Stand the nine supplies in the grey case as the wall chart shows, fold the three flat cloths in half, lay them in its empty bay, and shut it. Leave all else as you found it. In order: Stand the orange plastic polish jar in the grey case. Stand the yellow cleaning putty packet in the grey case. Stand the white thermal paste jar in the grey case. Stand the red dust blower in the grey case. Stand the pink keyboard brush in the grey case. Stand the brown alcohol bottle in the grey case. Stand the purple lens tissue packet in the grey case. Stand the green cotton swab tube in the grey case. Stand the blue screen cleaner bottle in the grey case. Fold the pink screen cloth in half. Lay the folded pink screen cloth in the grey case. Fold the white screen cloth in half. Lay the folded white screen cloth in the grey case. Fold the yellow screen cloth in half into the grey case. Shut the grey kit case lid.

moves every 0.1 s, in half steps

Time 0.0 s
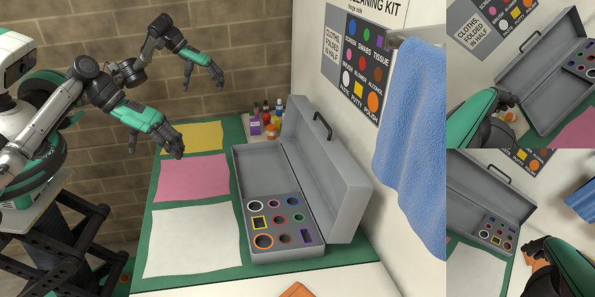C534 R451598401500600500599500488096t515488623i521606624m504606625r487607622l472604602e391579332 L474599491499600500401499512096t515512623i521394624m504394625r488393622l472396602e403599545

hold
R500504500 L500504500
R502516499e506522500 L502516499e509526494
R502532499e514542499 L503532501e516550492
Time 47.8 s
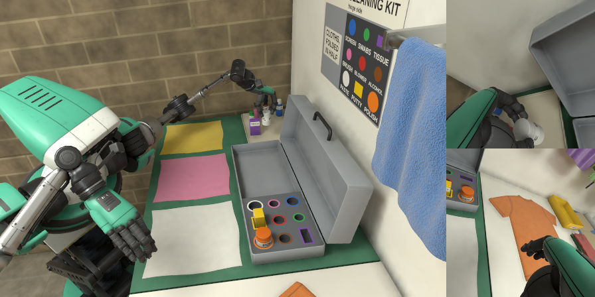C534 R435636370500600500581500442096t515488623i521606624m504606625r487607622l472604602e365629328 L529645524501600501412502453028t515476624i524434625m506433625r490457556l478458551e444642549

L465500423499522503500e503500501
L470502419499522503500e507498497
L476504417499522503500
L481504415498522501500
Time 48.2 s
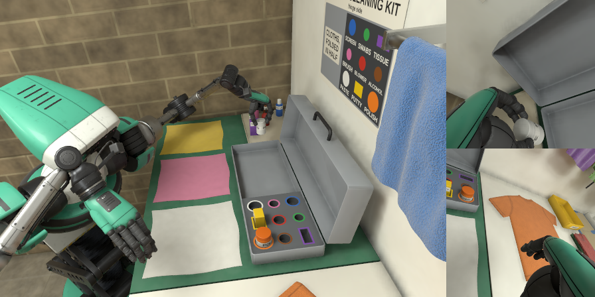C534 R435636370500600500581500442096t515488623i521606624m504606625r487607622l472604602e365628328 L522646508500600501406501466028t515476624i524434625m506433625r490457556l478458551e445642549

L484504416500524500500
L485504413500524500500
L486504415498522501500
L485504413498522501500t499491498i499503499m500506498
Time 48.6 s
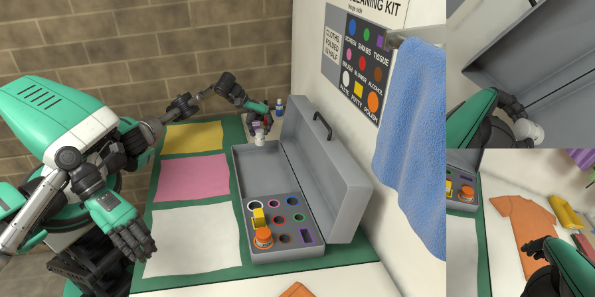C534 R435636370500600500581500442096t515488623i521606624m504606625r487607622l472604602e365628328 L519647491500600501402501482028t515476624i524434625m506433625r490457556l478458551e449639546

L483504414498522501500t499490498i499504499
L484502416500524500500t500491498i499503499
L486502415500524500500
L486504415500522500500
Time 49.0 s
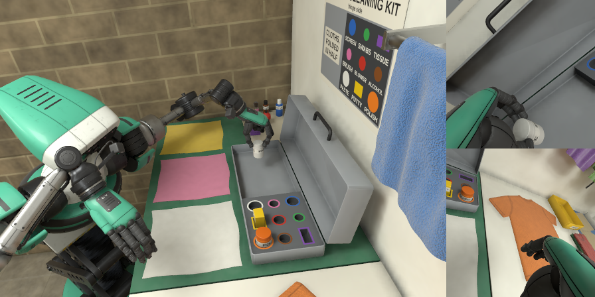C534 R435636370500600500581500442096t515488623i521606624m504606625r487607622l472604602e365628328 L516648473500600501400500499028t515477624i523434625m506433625r490457556l478458551e455636541

L484504416498522501500e526480468
L484504416498522501500e525478466
L484502416500522500500t500489498i500504500e526478464
L486506415500522500500t500488498e529482460
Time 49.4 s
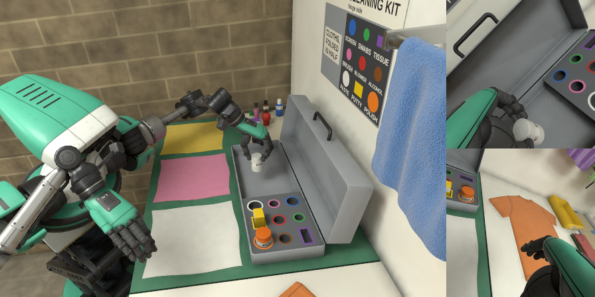C534 R435636370500600499581500442096t515488623i521606624m504606625r487607622l472604602e365628328 L513649455500600501401500515028t515477624i523434625m506433625r490457556l478458551e461632533

L488506415498522501500t500487497i500505499m500507497e528484461
L488510415497520499500e526482457
L487514417499516498500m500508497
L487518419500514500500i499505499
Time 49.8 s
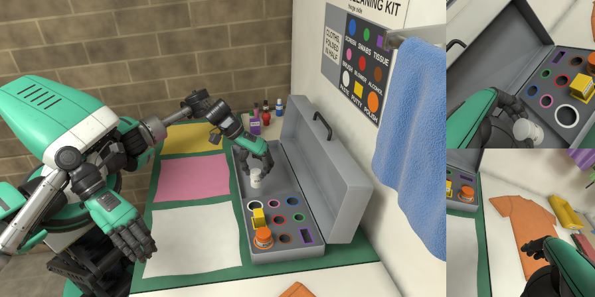C534 R435636370500600499581500442096t515488623i521606624m504606625r487607622l472604602e365628328 L510651438500600501404500528028t515476624i524434625m506433625r490457556l478458551e467628524

L491520428500510500500
L494518440498508501500t501488498i499504499m500507498
L495512455497506499500
L496508467t500489498
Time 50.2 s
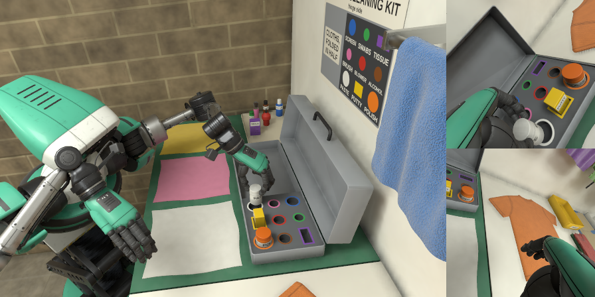C534 R435636369500600500581500442096t515488623i521606624m504606625r487607622l472604602e365628328 L509655425500600501406500534028t515476625i524434625m506433625r490457556l478458551e471627515

L497504482500502500500t500491498i499503499m500506498
L498502494500502500500
hold
hold
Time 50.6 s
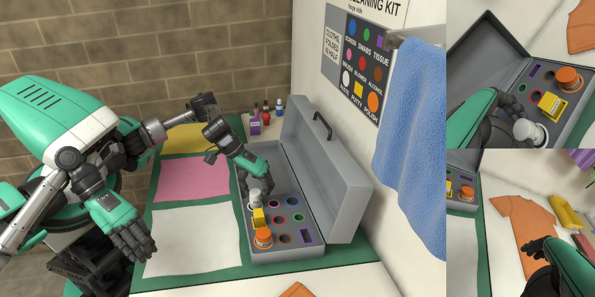C534 R435636369500600500581500442096t515488623i521606624m504606625r487607622l472604602e365628328 L508656422500600501407500536028t515477625i524434625m506433625r490457556l478458551e472627514

hold
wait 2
L498500501
L496502501498500501500
L496506501
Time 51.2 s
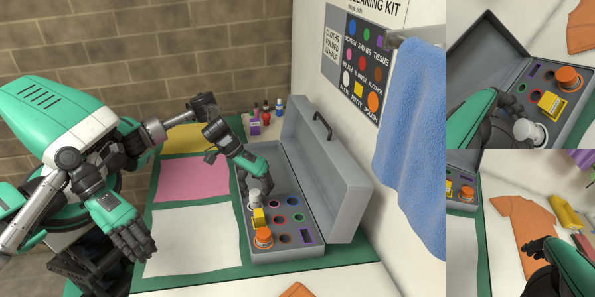C534 R435636369500600500581500442096t515488623i521606624m504606625r487607622l472604602e365628328 L508656422500600500407500536028t515477625i523434625m506433625r490457556l478458551e472627514

L498508501
L500510500
L500510500
L500510500
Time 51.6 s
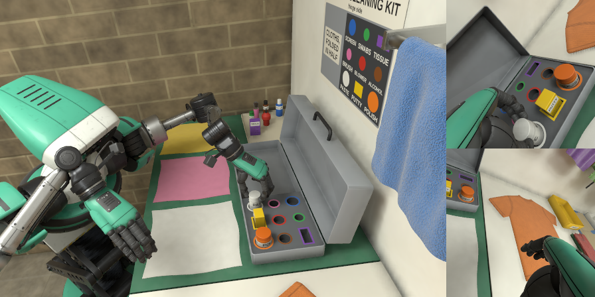C534 R435636369500600500581500442096t515488623i521606624m504606625r487607622l472604602e365628328 L508659422500600500407500536028t515477625i523434625m506433625r490457556l478458551e472628515

L501510502
L501510502
L500510500
L498510501
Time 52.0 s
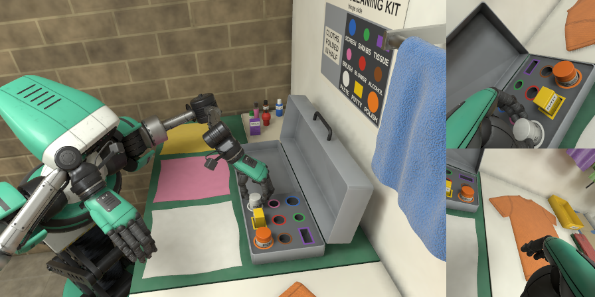C534 R435636370500600500581500442096t515488623i521606624m504606625r487607622l472604602e365628328 L508661422500600500407500536029t515477624i523434625m507433625r490457556l478458551e472629515

L498510501
L500510500
L500508500
L500498500t501488498i499504499m500507498
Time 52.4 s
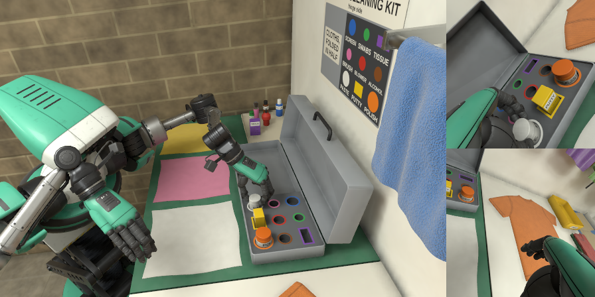C534 R435636370500600500581500442096t515488623i521606624m504606625r487607622l472604602e365628328 L508662423500600499407500536028t515477624i523434625m506433625r490457556l478458551e472630515

L500498500
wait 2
Li500504499
hold
Lt501489498
Lt500495499i499502500m500503499
Lt500501500i499500500m500499500
Lt500501500i500499500
Lt500501500i500498500m500498500
Lt500502500i500497500m500498500
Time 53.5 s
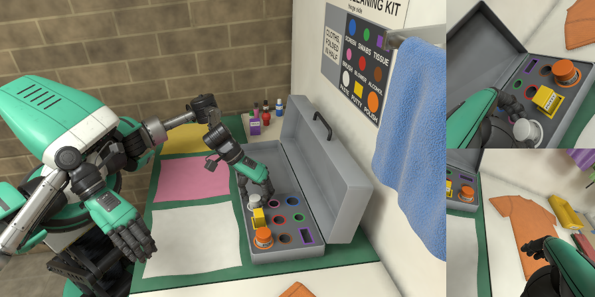C534 R435636370500600500581500442096t515488623i521606624m504606625r487607622l472604602e365628328 L508662422500600500407500536032t515479625i523432625m507431626r490457556l478458551e472630515

Lt500504500i500496500m500496500
Lt500508500i500490500m500490500r500500503l501502502
Lt500508500i500489500m500489500r500501504l500501503
Lr500502507l500502506
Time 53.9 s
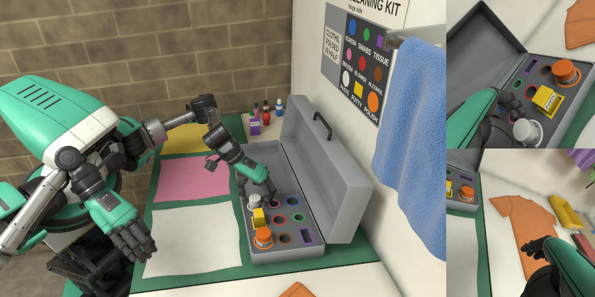C534 R435636370500600500581500442096t515488623i521606624m504606625r487607622l472604602e365628328 L508662422500600500407500536051t515487625i523421625m507420626r490458559l478459554e472630515

Lr500501504
Lr500499503l500500503
Lr500500502l501500502
hold
Lt500499500
Lr500501501l500500501
hold
Lr500501501
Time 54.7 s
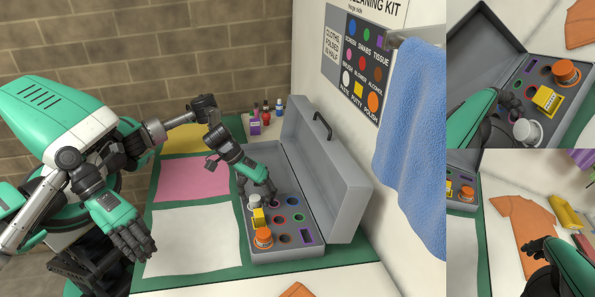C534 R435636370500600500581500442096t515488623i521606624m504606625r487607622l472604602e365628328 L508662422500600500407500536054t515488625i523419625m507419626r490460565l479461559e472630515

L500490500r500500501
L500478500
L498462501
L499448503
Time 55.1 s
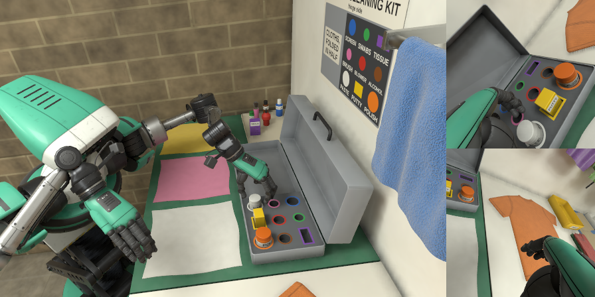C534 R435636370500600500581500442096t515488623i521606624m504606625r487607622l472604602e365628328 L508658422500600500407500536054t515488625i523419625m507419626r490460566l479461560e472628514

L501442514500498500500
L501446530502494499500
L504462552500486500500
L505480573500480500500
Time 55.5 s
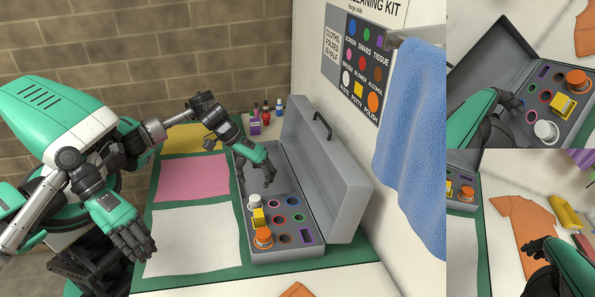C534 R435636369500600500581500442096t515488623i521606624m504606625r487607622l472604602e365628328 L508648427500600500406500533054t515488625i523419625m507419626r490460566l479461560e471626516

L506492586500478500500
L508496590500478500500
L508496590500478500500
L508496590503478501500
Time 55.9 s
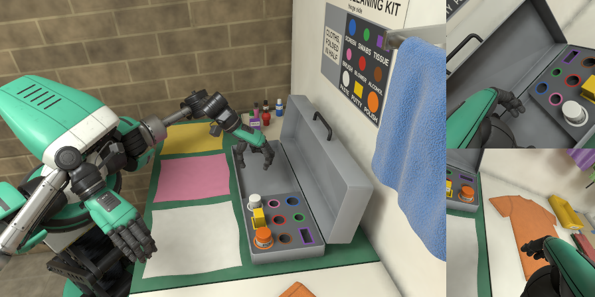C534 R435636370500600500581500442096t515488623i521606624m504606625r487607622l472604602e365628328 L510647446500600499401500516054t515488625i523419625m507419626r490460566l479461560e465630528

L505496588503478501500
L505496588501478502500
L508496590500476500500
L508496590500476500500
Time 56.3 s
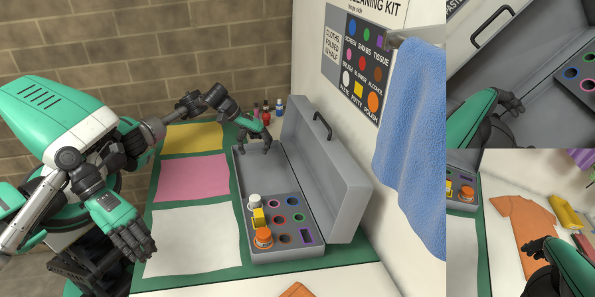C534 R435636370500600500581500442096t515488623i521606624m504606625r487607622l472604602e365628328 L512646465500600499400500499054t515488625i523419625m507419626r490460566l479461560e458634537

L508498590502478499500
L506496590503478501500
L506496590501478502500
L508496590500478500500
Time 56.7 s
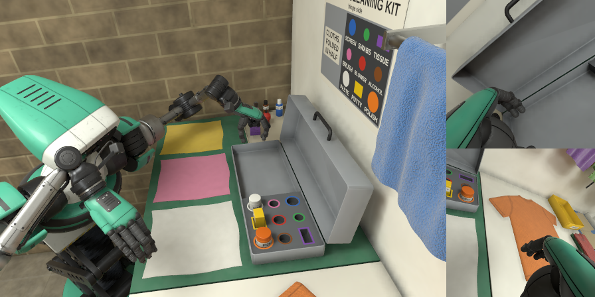C534 R435636370500600500581500442096t515488623i521606624m504606625r487607622l472604602e365628328 L513645483500600500401500483054t515488625i523419625m507419626r490460566l479461560e451638544

L509498589502478499500
L510498586502478499500e476518520
L513498587500476500500e479518517
L516498588500476500500e482516514
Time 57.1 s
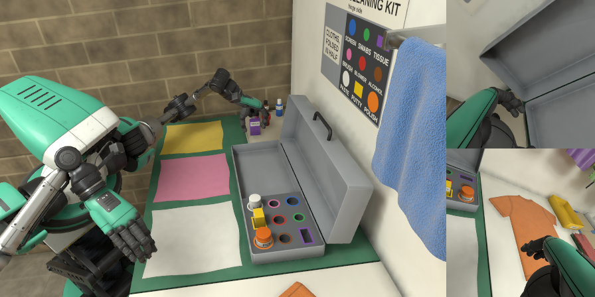C534 R435636369500600500581500442096t515488623i521606624m504606625r487607622l472604602e365629328 L515645502500600500405500468054t515488625i523419625m507419626r490460566l479461560e445642549

L519498587502478499500e483512511
L521500586502478499500
L523500585500478500500
L525500585500478500500
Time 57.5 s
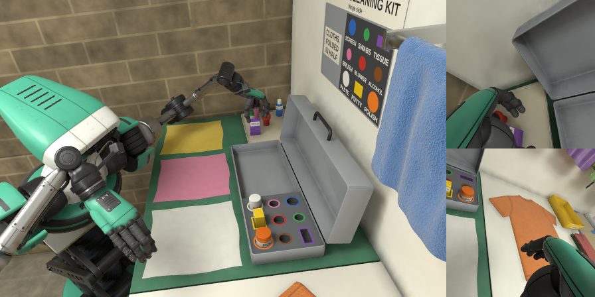C534 R435636370500600500581500442096t515488623i521606624m504606625r487607622l472604602e365628328 L520645520500600500412500453054t515488625i523419625m507419626r490460566l479461560e441644551

L525500585502478499500
L526502587502478499500
L525502585502478499500
L525500585500476500500
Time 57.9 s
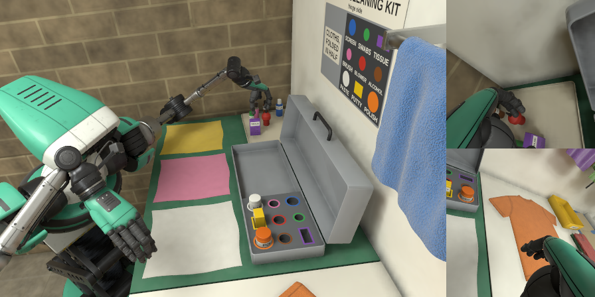C534 R435636370500600500581500442096t515488623i521606624m504606625r487607622l472604602e365628328 L525645537500600500420499440054t515488625i523419625m507419626r490460566l479461560e440643551

L525500585502476499500
L525502585502478499500
L522512571501482497500e507502497
L518524551501486497500e503506501
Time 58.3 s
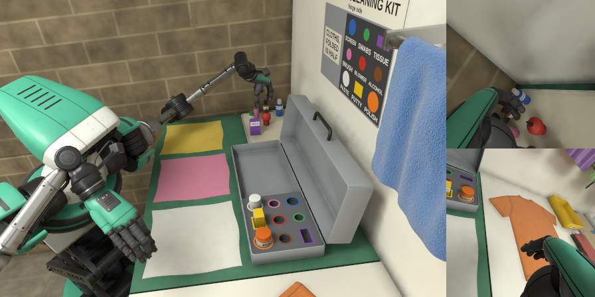C534 R435636370500600500581500442096t515488623i521606624m504606625r487607622l472604602e365629328 L530646554499600500431499428054t515488625i523419625m507419626r490460566l479461560e442642550

L513530533502490499500e499506503
L508526520502494499500e495502504
L504520511e494504502
hold
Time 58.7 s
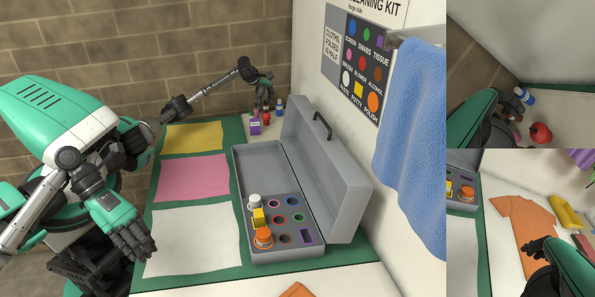C534 R435636370500600500581500442096t515488623i521606624m504606625r487607622l472604602e365628328 L533652559500600500434500425054t515488625i523419625m507419626r490460566l479461560e441643551

hold
hold
L498504501
L500514500
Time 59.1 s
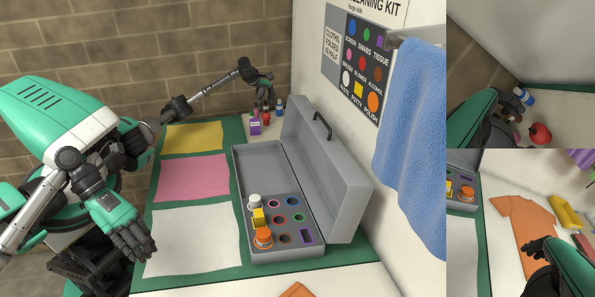C534 R435636370500600500581500442096t515488623i521606624m504606625r487607622l472604602e365628328 L533652559500600500434500425054t515488625i523419625m507419626r490460566l479461560e441644551

L502524499498498501500
L504530499
L503532501
L500532500
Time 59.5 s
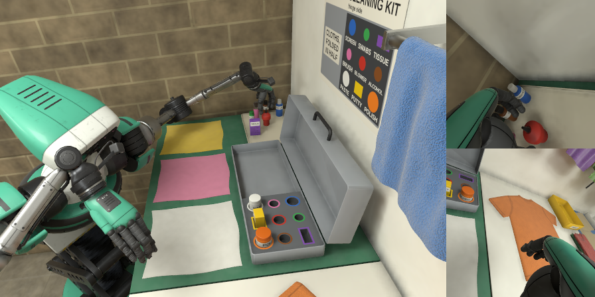C534 R435636370500600500581500442096t515488623i521606624m504606625r487607622l472604602e365628328 L533658559500600500435500424054t515488625i523419625m507419626r490460566l479461560e440644552

L500532500
L500532500
L500526500
L500520500
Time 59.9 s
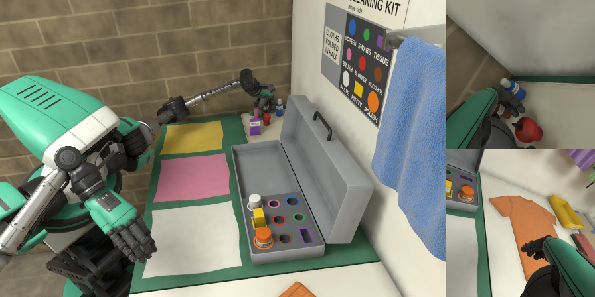C534 R435636370500600500581500442096t515488623i521606624m504606625r487607622l472604602e365628328 L533665559500600500435500424054t515488625i523419625m507419626r490460566l479461560e437645553

hold
hold
hold
Lt500495500i500505500m500506500
hold
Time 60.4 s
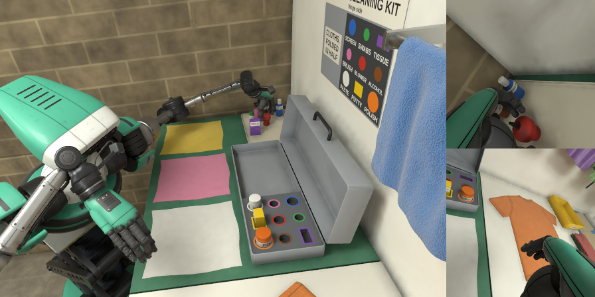C534 R435636370500600500581500442096t515488623i521606624m504606625r487607622l472604602e365628328 L533666559500600500435500424051t515487625i523420625m507420626r490460566l479461560e437645553

Li500505500m500506500
Lt500496500i500505500m500506500
Lt500496500i500505500m500506500
Lt500496500i500505500m500506500
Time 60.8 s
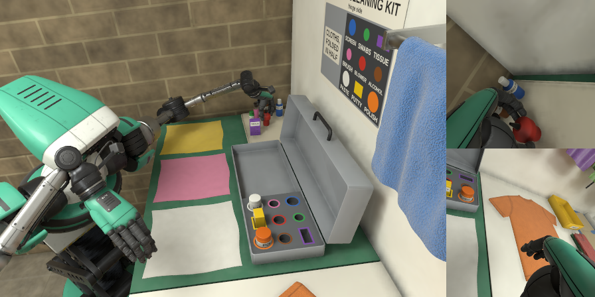C534 R435636370500600500581500442096t515488623i521606624m504606625r487607622l472604602e365628328 L533666559500600500435500424038t515481625i523428625m507429626r490460566l479461560e437645553

Lt500495500i500505500m500506500
Lt500499500i500505500m500501500
Lt500497499i500501500m500502499
Lt500492498i500502499m499504498r500500499l500500499
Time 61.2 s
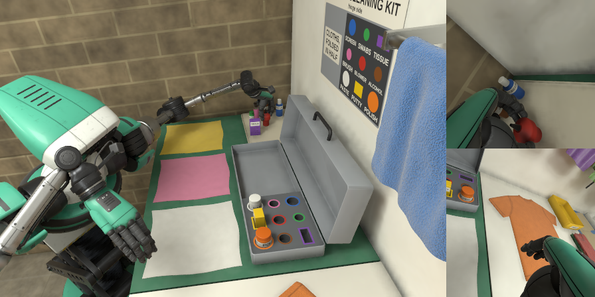C534 R435636370500600500581500442096t515488623i521606624m504606625r487607622l472604602e365628328 L533666559500600500435500424036t515481625i524431626m507431626r490460566l479461560e437645553

Lt501487498i500504499m499506498r500500497l500500497
Ll501500497
Li499505499m500506498r500500497
Lr500500497l501499498
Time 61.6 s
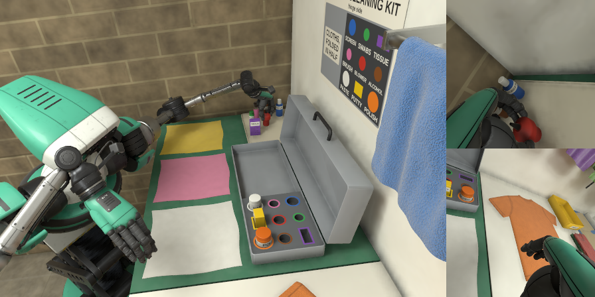C534 R435636370500600500581500442096t515488623i521606624m504606625r487607622l472604602e365628328 L533666559500600500435500424033t515479625i524431626m506431626r490460563l479461557e437645553

Lr500500497l500500498
hold
Lt500489498r500500497l500500498
L498492501
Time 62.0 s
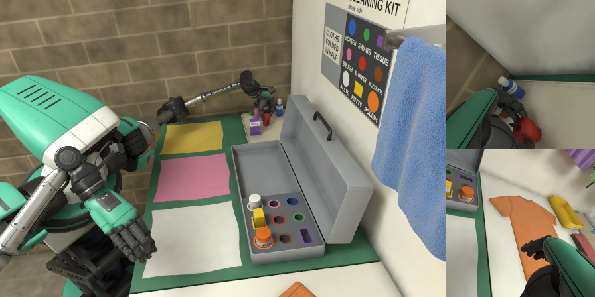C534 R435636370500600500581500442096t515488623i521606624m504606625r487607622l472604602e365628328 L533666559500600500435499424033t515479625i524431625m506431626r491460559l479460554e437645553

L498482501
L499464498r499499498l500499498
L499448498
L499436496
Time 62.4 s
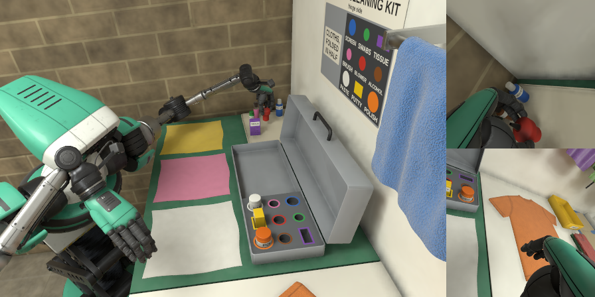C534 R435636370500600500581500442096t515488623i521606624m504606625r487607622l472604602e365628328 L533658559500600500435499424033t515479625i524431625m506431626r490459557l478459552e439644552

L497430493502500499500r500498499l500499499
L494432481502504499500
L491444467500510500500
L487460451500516500500
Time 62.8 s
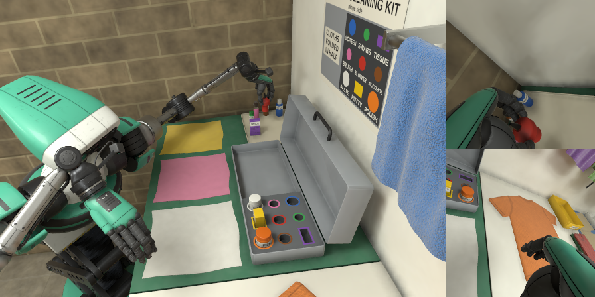C534 R435636370500600500581500442096t515488623i521606624m504606625r487607622l472604602e365628328 L532645554500600500431500427033t515479625i523431625m506431626r490457556l478458551e443642550

L483478436500520500500
L481490424500522500500e499508503
L478496418500524500500t500488498i499506499e499508503
L479498414500524500500m500507498e499504503
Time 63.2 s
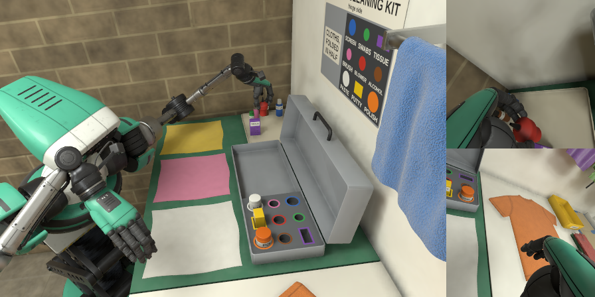C534 R435636369500600500581500442096t515488623i521606624m504606625r487607622l472604602e365629328 L528643538501600501421501439033t515479625i523431626m506431626r490457556l478458551e442643550

L477498415500524500500e501500502
L477500415498524501500e504500499
L477500415499524503500e507500495
L479500414499524503500
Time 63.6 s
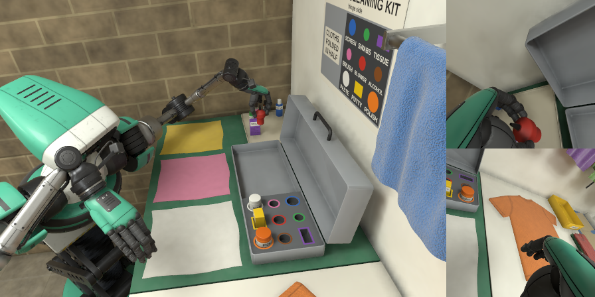C534 R435636370500600500581500442096t515488623i521606624m504606625r487607622l472604602e365628328 L523643521500600501411501454033t515479625i523431626m506431626r490457556l478458551e443643550

L481498413498524501500
L483498414498524501500
L488498415500526500500
L491500413500526500500
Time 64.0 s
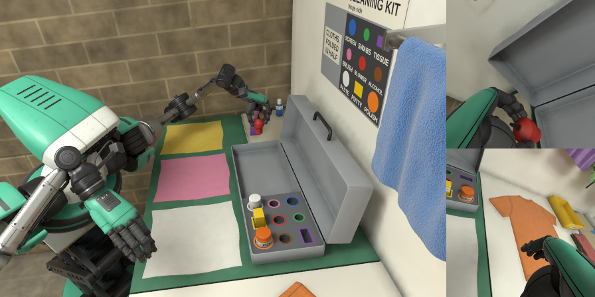C534 R435636370500600500581500442096t515488623i521606624m504606625r487607622l472604602e365628328 L520643503501600501405501470033t515479625i523431626m506431626r490457556l478458551e446641548

L495502412498528501500
L500502412498528501500
L502502413500530500500
L502500413500530500500
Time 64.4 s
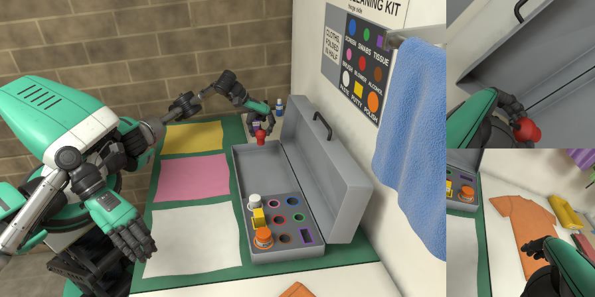C534 R435636370500600500581500442096t515488623i521606624m504606625r487607622l472604602e365628328 L520644484500600501400500490033t515479625i523431626m506431626r490457556l478458551e452638544

L502500413500528500500
L502502413498528501500
L504502412497530499500e526482468
L502502413497530499500e525480466
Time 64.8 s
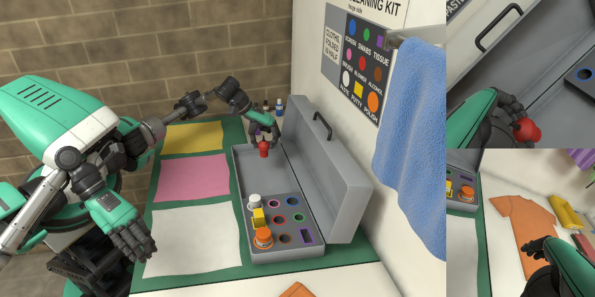C534 R435636370500600500581500442096t515488623i521606624m504606625r487607622l472604602e365628328 L521644466500600500401500511033t515479625i523431626m506431626r490457556l478458551e458634537

L502500413499528498500e526478464
L502502413500528500500e529480460
L504502412500528500500
L504504412500530500500
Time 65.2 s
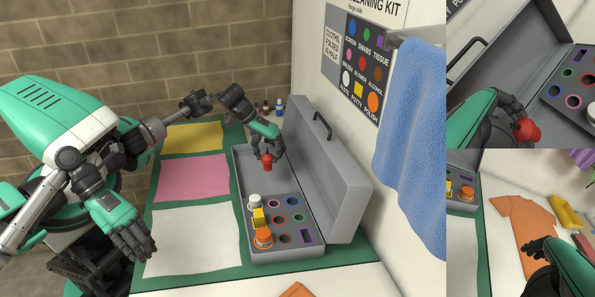C534 R435636369500600500581500442096t515488623i521606624m504606625r487607622l472604602e365628328 L521645448500600501405499531033t515479625i523431626m506431626r490457556l478458551e464630529

L502502413499530498500
L502500413497528499500
L502502413497528499500
L502502413499528498500
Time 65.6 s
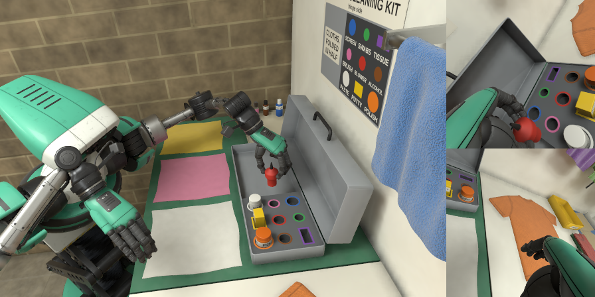C534 R435636370500600499581500442096t515488623i521606624m504606625r487607622l472604602e365628328 L522646430500600500414500550033t515479625i523431626m506431626r490457556l478458551e470627518

L501502411500530500500e521486444
L504506412500526500500e518486441
L505514416499522498500
L504524429497516499500
